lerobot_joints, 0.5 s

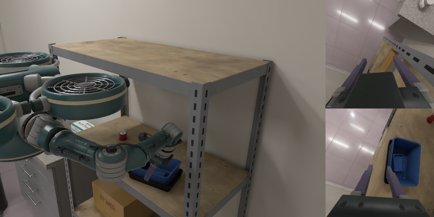R joints 56 79 -53 85 110 -89 74, 314 -338 111, 3 45 -89, 93 30 19, 42. L joints 19 76 -32 133 -108 90 -10, 227 277 33, 0 0 -100, 85 52 0, 80. Torso joints 807. Camera -254 -924 699, 68 63 -37, 69 -73 2
{"right_j1.pos": 56.4, "right_j2.pos": 78.7, "right_j3.pos": -53.2, "right_j4.pos": 84.7, "right_j5.pos": 109.9, "right_j6.pos": -89.3, "right_j7.pos": 74.0, "right_grip.pos": 53, "left_j1.pos": 18.5, "left_j2.pos": 76.4, "left_j3.pos": -32.0, "left_j4.pos": 133.1, "left_j5.pos": -108.2, "left_j6.pos": 89.5, "left_j7.pos": -9.6, "left_grip.pos": 100, "t1.pos": 806.9}

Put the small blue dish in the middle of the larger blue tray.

{"right_j1.pos": 52.1, "right_j2.pos": 86.8, "right_j3.pos": -53.7, "right_j4.pos": 91.1, "right_j5.pos": 115.0, "right_j6.pos": -84.8, "right_j7.pos": 74.0, "right_grip.pos": 100, "left_j1.pos": 18.5, "left_j2.pos": 76.3, "left_j3.pos": -32.0, "left_j4.pos": 133.2, "left_j5.pos": -108.3, "left_j6.pos": 89.5, "left_j7.pos": -9.6, "left_grip.pos": 100, "t1.pos": 807.0}
